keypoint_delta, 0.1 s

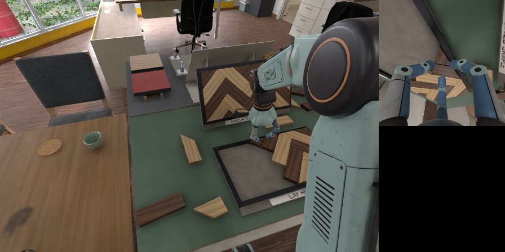R 282 533 456, 23 97 -4, 68 -13 72, 37, tips 0 -26 146, 23 13 146, -23 13 147. Base. Camera 601, 0 72 69, 100 0 0

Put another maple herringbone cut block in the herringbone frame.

R500500500504500504497501497t500501500i500500500m500500500 B500496500
